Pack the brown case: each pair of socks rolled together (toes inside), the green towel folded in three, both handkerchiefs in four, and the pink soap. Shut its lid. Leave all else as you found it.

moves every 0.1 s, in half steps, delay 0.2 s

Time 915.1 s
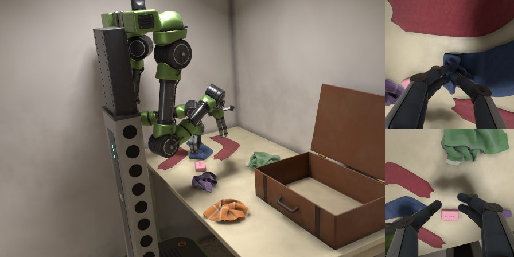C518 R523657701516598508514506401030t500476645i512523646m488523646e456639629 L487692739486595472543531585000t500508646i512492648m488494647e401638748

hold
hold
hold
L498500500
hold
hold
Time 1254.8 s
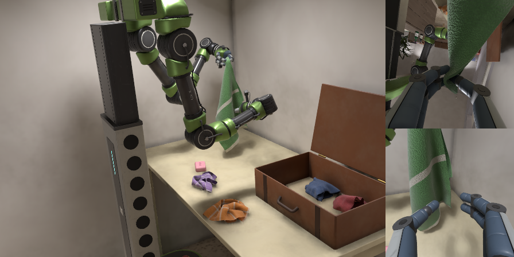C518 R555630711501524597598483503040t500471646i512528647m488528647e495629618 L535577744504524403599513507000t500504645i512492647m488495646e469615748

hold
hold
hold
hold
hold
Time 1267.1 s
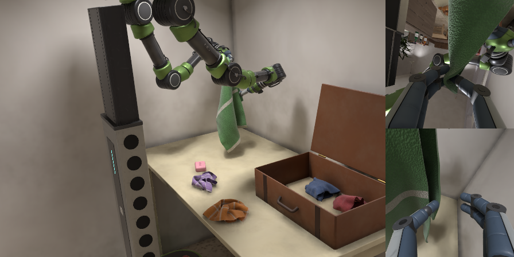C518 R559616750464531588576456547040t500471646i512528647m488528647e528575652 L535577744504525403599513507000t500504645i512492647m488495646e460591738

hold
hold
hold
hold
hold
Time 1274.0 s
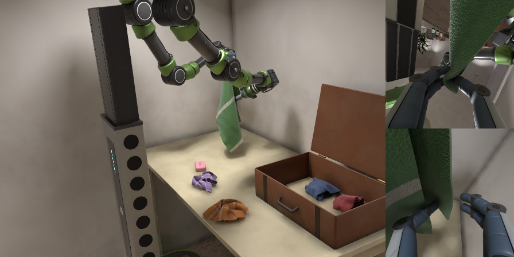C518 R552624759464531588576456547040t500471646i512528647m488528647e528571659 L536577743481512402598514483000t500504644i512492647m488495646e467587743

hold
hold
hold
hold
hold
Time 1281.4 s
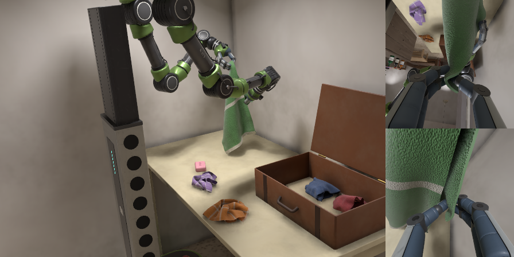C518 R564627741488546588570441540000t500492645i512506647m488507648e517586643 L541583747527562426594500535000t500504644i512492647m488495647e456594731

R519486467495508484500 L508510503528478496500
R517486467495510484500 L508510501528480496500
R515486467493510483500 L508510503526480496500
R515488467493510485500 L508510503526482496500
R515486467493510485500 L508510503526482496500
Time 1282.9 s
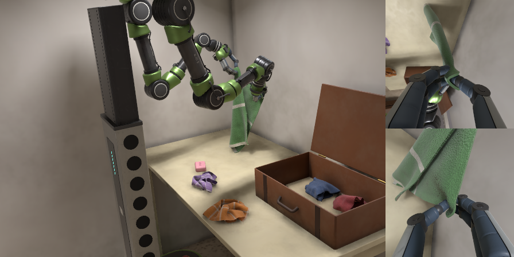C518 R575619723522555581556425536000t500493645i512506647m488507648e507593632 L548592751547586483577468556000t500504644i512492647m488495647e445598717

R506478478493508483500 L510512505530494500500
R504476480493508483500 L510512503530494500500
R504476480495508486500 L508512503530494500500
R504476480495510486500 L508512503530494502500
R501476482495510486500 L508512503530496502500
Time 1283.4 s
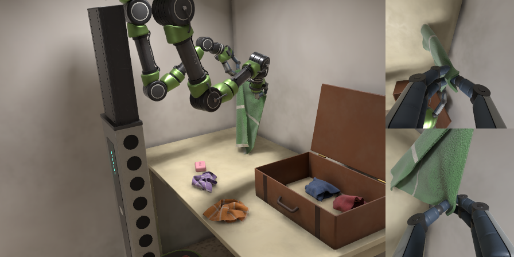C518 R577614719533555576550421536000t500493645i512506647m488506648e503594630 L550595753547588503575458552000t500504644i512492647m488495647e443599715

R501474484493510485500 L510510505532498503500
R501472486493510483500 L510512505532498503500
R499472486493510483500 L510512505532498503500
R497474488493510483500 L510512505534498503500
R497472490495510486500 L508512505534500505500
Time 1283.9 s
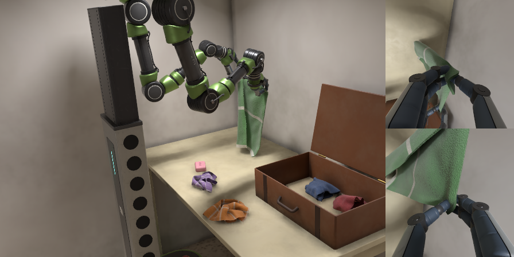C518 R578610717543554572544418536000t500493645i512507648m488505648e501595629 L552597754545587521575450544000t500504644i512492647m488495647e441599713

R497472490495510486500 L508514505534500505500
R497470492495510486500 L507514507534502505500
R497470494493510483500 L509516507536502505500
R497472494493510485500 L507514507534502507500
R496480496 L505510506526500506500
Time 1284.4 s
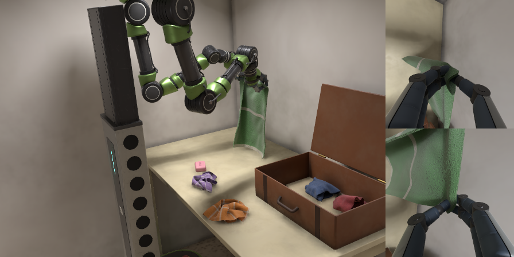C518 R578604715553552567538415536000t500493645i512507648m488505648e499596629 L555600755543581540576444532000t500504644i512492647m488495647e440599712

R497488494499504494500
hold
hold
L496500504502500500500
hold
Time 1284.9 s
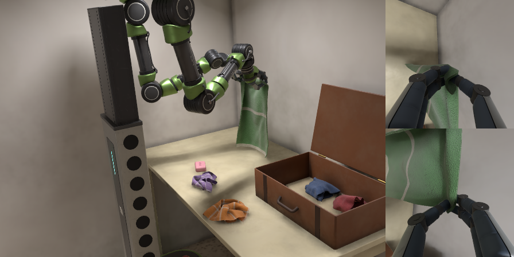C518 R577601715559550564534413537000t500494645i512507648m488505648e497596629 L556601756541576550578442524000t500504644i512492647m488495647e439599712

hold
hold
hold
hold
hold
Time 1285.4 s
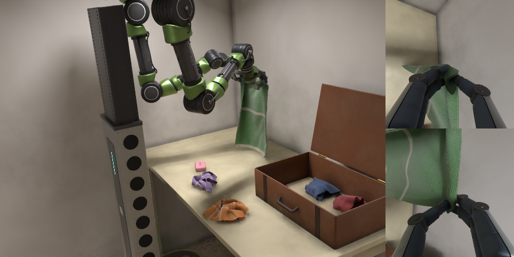C518 R577601715559550564534413537000t500494645i512507648m488505648e497596629 L556601756542576550578442523000t500504644i512492647m488495647e439599712

hold
hold
hold
hold
hold
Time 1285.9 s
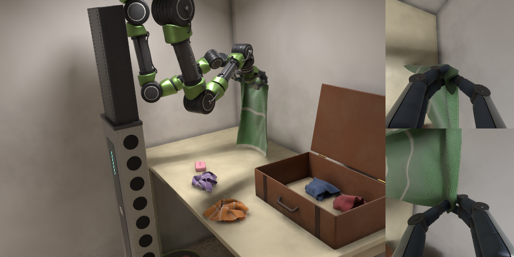C518 R577601715559550564534413537000t500494645i512507648m488505648e497596629 L556601756542576550578442523000t500504644i512492647m488495647e439599712

hold
hold
hold
hold
hold
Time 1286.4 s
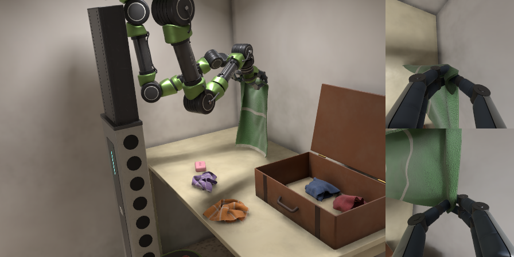C518 R577601715559550564534413537000t500494645i512507648m488505648e497596629 L556601756542576550578442523000t500504644i512492647m488495647e439599712

hold
hold
hold
hold
hold
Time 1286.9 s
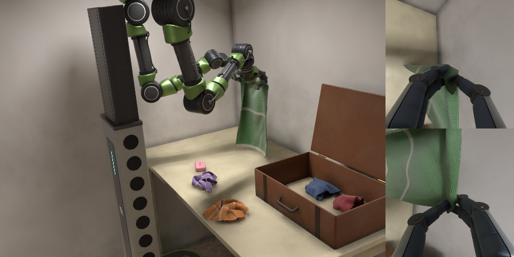C518 R577601715559550564534413537000t500494645i512507648m488505648e497596629 L556601756542576550578442523000t500504644i512492647m488495647e439599712

L498500496
L503500490
L503500488
L503500492500498500500
hold
hold
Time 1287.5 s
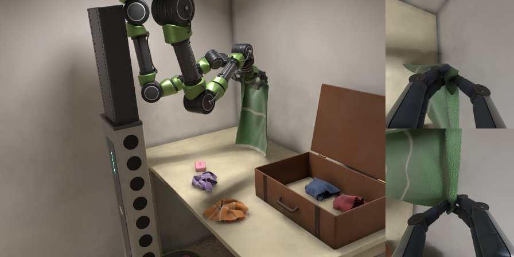C518 R577601715559550563534413537000t500494645i512507648m488505648e497596629 L557601755541576551578442523000t500504644i512492647m488495647e440599712

hold
L496500502
hold
hold
hold
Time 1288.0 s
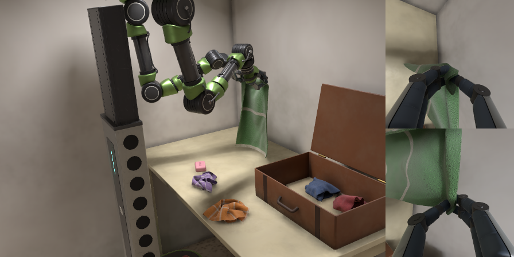C518 R577601715559550563534413537000t500494645i512507648m488505648e497596629 L557601754541576551578442523000t500504644i512492647m488495647e440599712

hold
hold
hold
hold
hold
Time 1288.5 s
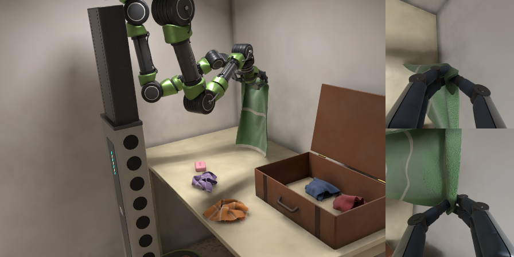C518 R577601715559550563534413537000t500494645i512507648m488505648e497596629 L557601754541576551578442523000t500504644i512492647m488495647e440599712

hold
hold
hold
hold
L498500498500506494500
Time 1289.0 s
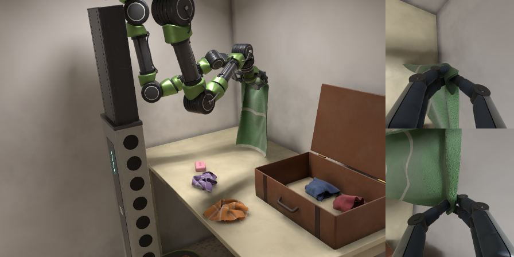C518 R577601715559550563534413537000t500494645i512507648m488505648e497596629 L557601754541576551578442523000t500504644i512492647m488495647e440599712

L499500494501514486500
L499500492504520480500
L499500492504520476500
L499500490504520476500
L499502490502518476500
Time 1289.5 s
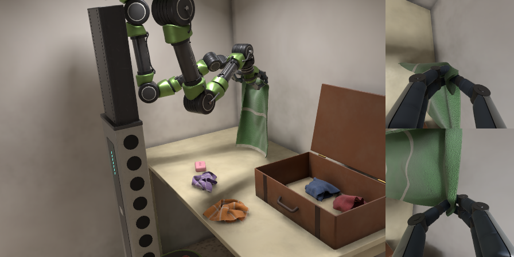C518 R577601714559550563534413537000t500494645i512507648m488505648e497596629 L558601753552571548574435515000t500504644i512492647m488495647e434599711

L501502490502518476500
L501500490502518474500
L499500492506516474500
L497500494508514477500
L496502498510514477500
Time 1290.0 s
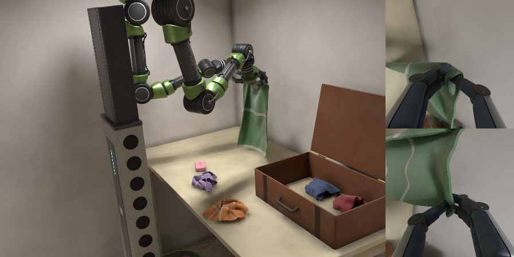C518 R577601714559550563534413537000t500494645i512507648m488505648e497596629 L559601752569559541563423505000t500504644i512492647m488495647e426599709

L496502500510514479500
L496502500510514479500
L496502500510512479500
L498500498512512477500
L496500500512512479500
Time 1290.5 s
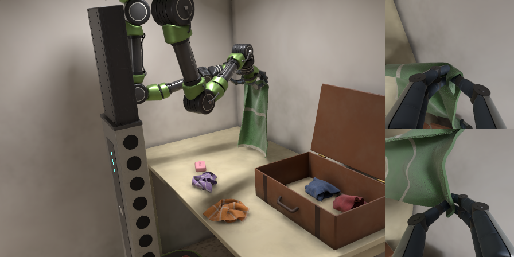C518 R577601714559550564534413537000t500494645i512507648m488505648e497596629 L558602751580547539552415495000t500504644i512492647m488495647e422598708

L496500500521510484500
L496500500531508491500
L496500500539508495500
L496500500542508499500
L496502500542508501500
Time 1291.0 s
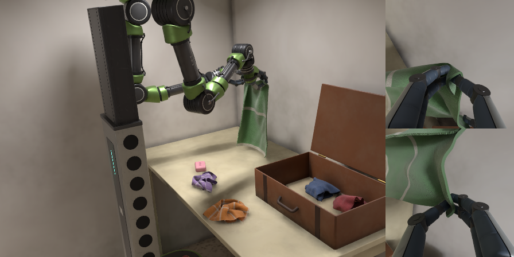C518 R577601715559550564534413537000t500494645i512507648m488505648e497596629 L558602752587532538541411479000t500504644i512492647m488495647e420598707

L498502500542508501500
L498500500542508501500
L498500500542510501500
L496500502542510503500
L496500502540510503500
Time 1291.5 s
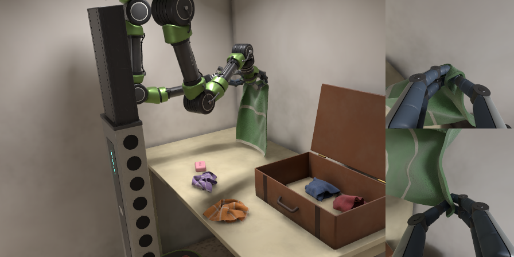C518 R577601714559550564534413537000t500494645i512507648m488505648e497596629 L558602752589521541540422452000t500504644i512492647m488495647e421598706

L496500500528508502500
L498500500516504501500
L498498498
hold
hold
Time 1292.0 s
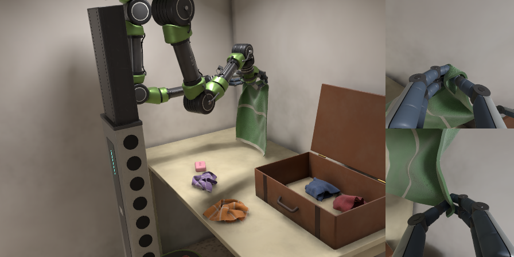C518 R577601715559550563534413537000t500494645i512507648m488505648e497596629 L558602752591514540539435435000t500504644i512492647m488495647e422598706

hold
hold
L498500500514500503500
L498500502527502508500
L496500502539502511500
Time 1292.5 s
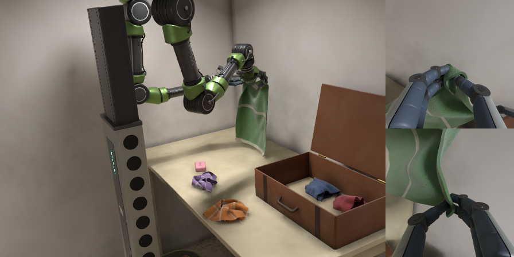C518 R577601714559550563534413537000t500494645i512507648m488505648e497596629 L558602752591514540539436434000t500504644i512492647m488495647e422598706

L496498502543504512500
L496498502543504514500
L496498502543504514500
L496500504543502514500
L496500502543502514500
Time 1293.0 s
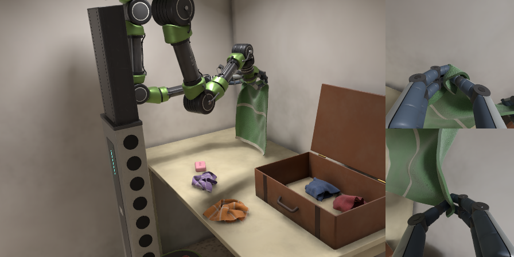C518 R577601715559550564534413537000t500494645i512507648m488505648e497596629 L557602753590510541542461418000t500504644i512492647m488495647e423598705

L496498502543504514500
L496498502543504516500
L496498502543504516500
L498498504543504516500
L498498504541504517500
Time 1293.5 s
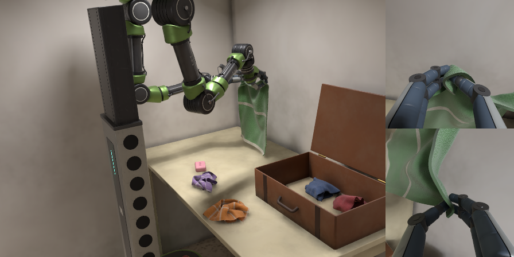C518 R577601715559550564534413537000t500494645i512507648m488505648e497596629 L557602754591507542542492410000t500504644i512492647m488495647e423598705

L496500504541504517500
L496498504541504517500
L494498503543506520500
L496498506542506522500
L494498505542508522500
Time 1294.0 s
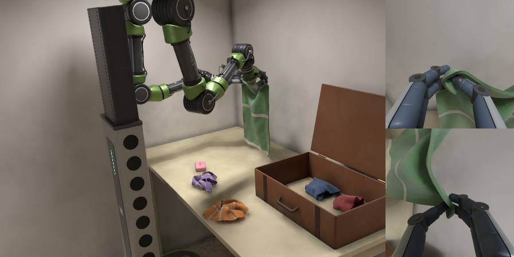C518 R577601715559550564534413537000t500494645i512507648m488505648e497596629 L557602755591506541539520410000t500504644i512492647m488495647e423598705

L496498506540508521500
L494498505540506523500
L494498505540506523500
L494498505540506525500
L496498506538506525500
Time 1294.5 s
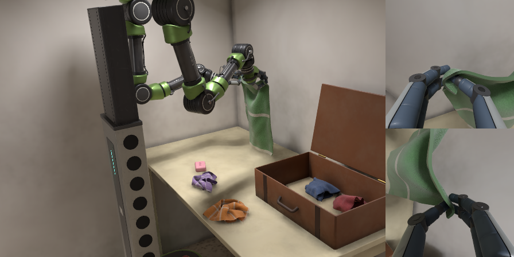C518 R577601715559550563534413537000t500494645i512507648m488505648e497596629 L556602756592509538528553420000t500504644i512492647m488495647e425598706

L496498506538504525500
L496496506538504525500
L494496505538504525500
L494496505538502527500
L496496506534502525500
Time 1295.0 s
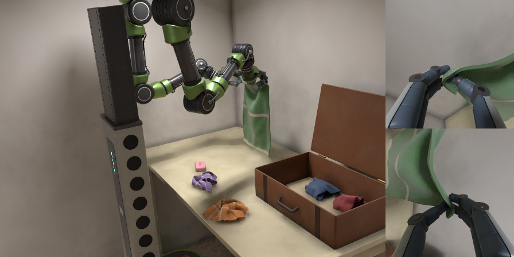C518 R577601715559550563534413537000t500494645i512507648m488505648e497596629 L555602758591514538515575435000t500504644i512492647m488495647e427599707

L496498504525500518500
L498498502
hold
hold
hold
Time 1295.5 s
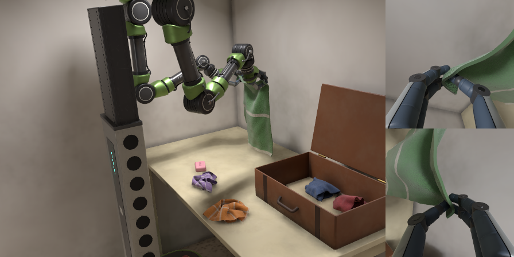C518 R577601715559550563534413537000t500494645i512507648m488505648e497596629 L555602759589520540504587450000t500504644i512492647m488495646e429599709

hold
hold
hold
hold
hold
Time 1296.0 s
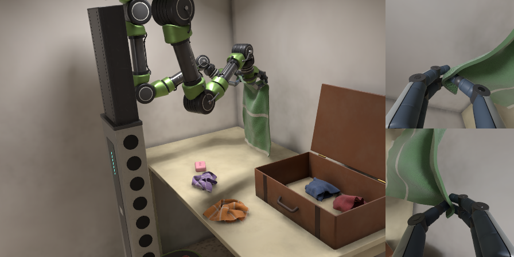C518 R577601715559550564534413537000t500494645i512507648m488505648e497596629 L555602759589520540504587450000t500504644i512492647m488495646e429599709

hold
hold
hold
hold
hold
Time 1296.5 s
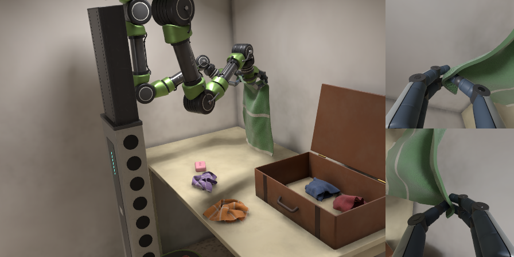C518 R577601715559550563534413537000t500494645i512507648m488505648e497596629 L555602759589520540504587450000t500504644i512492647m488495646e429599709

hold
hold
hold
hold
hold
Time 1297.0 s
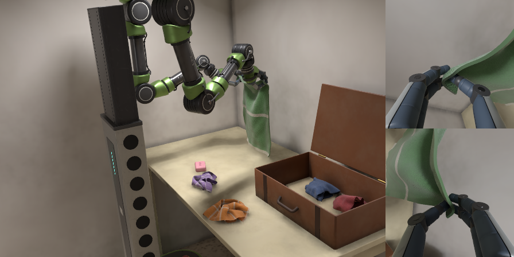C518 R577601715559550563534413537000t500494645i512507648m488505648e497596629 L555602759589520540504587450000t500504644i512492647m488495646e429599709

hold
hold
hold
hold
hold
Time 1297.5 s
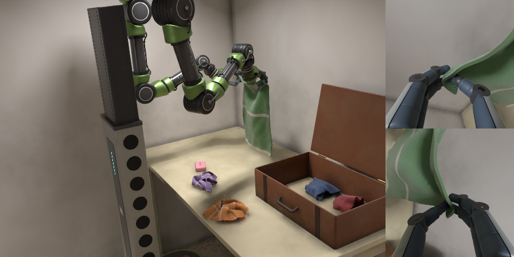C518 R577601715559550563534413537000t500494645i512507648m488505648e497596629 L555602759589520540504587450000t500504644i512492647m488495646e429599709

hold
hold
hold
hold
hold
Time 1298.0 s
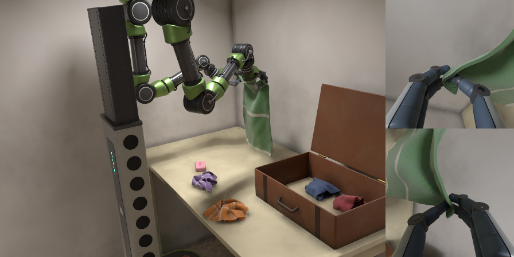C518 R577601715559550563534413537000t500494645i512507648m488505648e497596629 L555602759589520540504587450000t500504644i512492647m488495646e429599709

hold
hold
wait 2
R500498494 L496498502
R503498490 L494498505
R505498488 L493498509
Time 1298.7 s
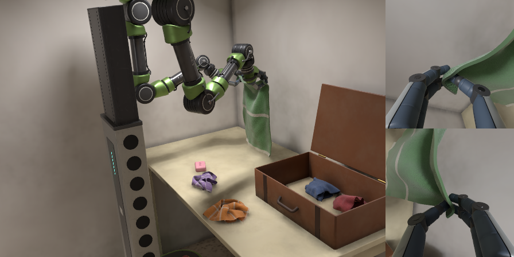C518 R577601714559550564534413537000t500494645i512507648m488505648e497596629 L555602759589520540504587450000t500504644i512492647m488495646e429599709

R503498488 L493498509
R503498490
hold
L496498500
hold
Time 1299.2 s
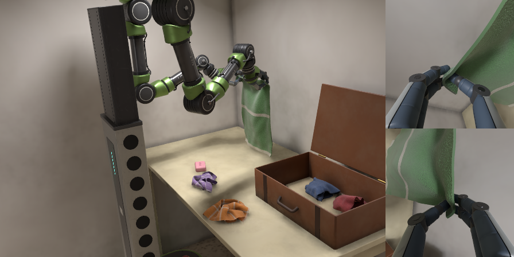C518 R578601713559550564534413537000t500494645i512507648m488505648e497596628 L554602761589520540504587450000t500504644i512492647m488495646e429599709

hold
hold
hold
hold
hold
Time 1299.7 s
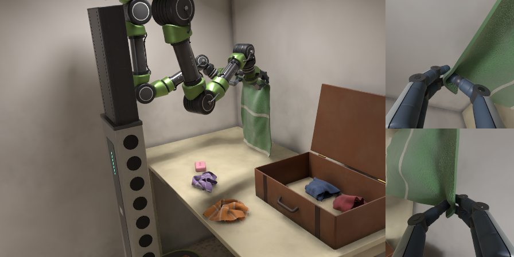C518 R579601713559550564534413537000t500494645i512507648m488505648e497596628 L554602761589520540504587450000t500504644i512492647m488495646e429599709

hold
hold
hold
hold
hold
hold
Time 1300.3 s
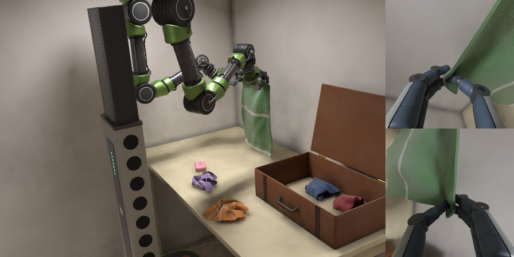C518 R579601713559550563534413537000t500494645i512507648m488505648e497596628 L554602761589520540504587450000t500504644i512492647m488495646e429599709

hold
hold
hold
hold
R513496507500504500500 L515496507503504506500
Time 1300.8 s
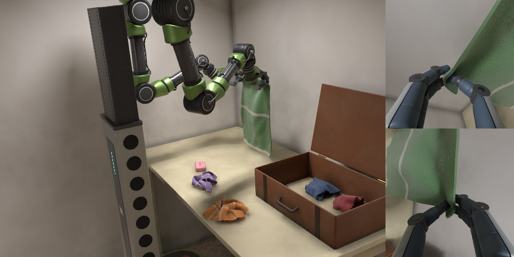C518 R579601713559550563534413537000t500494645i512507648m488505648e497596628 L554602761589520540504587450000t500504644i512492647m488495646e429599709

R531494515500506500500 L533494517507506513500
R546492524500506500500 L548490524505508514500
R554494527 L554492527503506514500
R552496524 L552494526499504514500
R548500522 L548498524497504514500
R544502522 L544500522497504512500
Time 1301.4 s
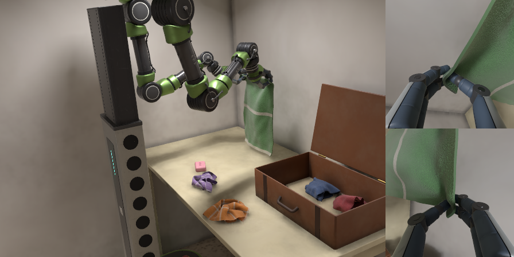C518 R585601716561550562535414536000t500494645i512507648m488505648e502594632 L560601764589525538496588452000t500504644i512492647m488495647e438599713

R541504519 L541502519497504512500
R529506514 L529506514497502512500
R514510505 L513510507495502512500
R489520493498500500500 L489520493495502512500
R465528481498500502500 L465526483495502510500
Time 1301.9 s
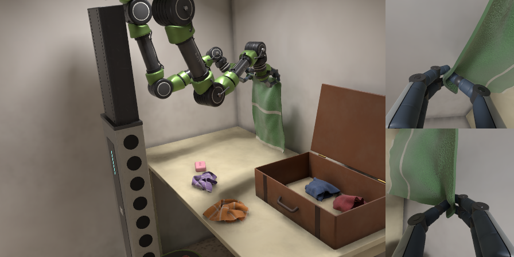C518 R594601721561550562535414536000t500494645i512507648m488505648e509591637 L569602769588533535487586451000t500504644i512492647m488495647e451597720

R448532474496500504500 L450532474497502510500
R442532469 L444532471497502510500
R442534469496500504500 L442534469497502510500
R444538471496500506500 L444536471495502510500
R448542474496500506500 L448540474495500510500
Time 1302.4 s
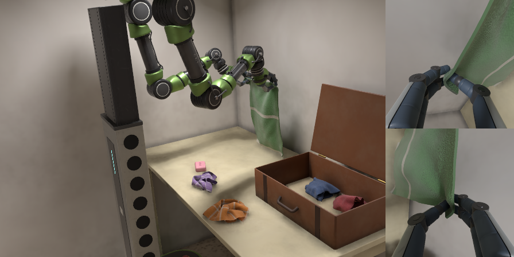C518 R589607718560552561536415537000t500494645i512507648m488505648e504593634 L564607766585541533480583448000t500504644i512492647m488495647e447598718

R450546474494500505500 L450546474495500510500
R452550474494500505500 L452548474495500510500
R452550474493500507500 L452550474495500510500
R452550476493500507500 L450550474495500510500
R450550474493500507500 L450550476495500512500
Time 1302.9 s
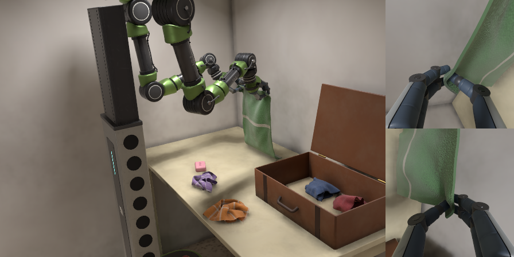C518 R577617712558557558540418541000t500494645i512507648m488505648e495597626 L553617760582548530474579445000t500504644i512492647m488495647e437599713

R452550474493500507500 L452550476495500512500
R452550474493500507500 L452550476493500511500
R452552476493500507500 L452552474493500509500
R452552476494500505500 L452550474493498509500
R452552474494500505500 L452550476495498510500
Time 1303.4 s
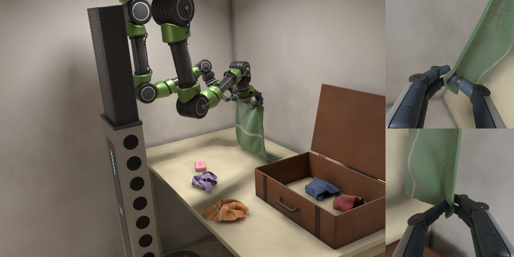C518 R568628707555563555544422545000t500494645i512507648m488505648e489598620 L543628755578555528468575442000t500504644i512492647m488495647e429599709

R452550474494500505500 L452550476495498512500
R452550474493500507500 L452550476495500512500
R452550476493500507500 L452550474495500512500
R452550476493500507500 L452550474493500509500
R452552476493500507500 L452550476493498509500
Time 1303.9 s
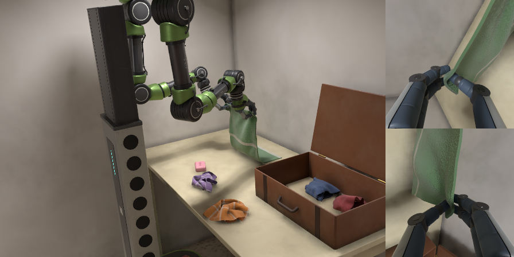C518 R559637702552567553547426548000t500494645i512507648m488505648e484599615 L534638751574561527464571439000t500504644i512492647m488495647e423598705

R450552476493500507500 L452552476493498509500
R452550474493500507500 L452552476495498512500
R452550474493500507500 L452552474495500512500
R452550474493500507500 L452550474495500512500
R452552476493500507500 L452550476495498512500
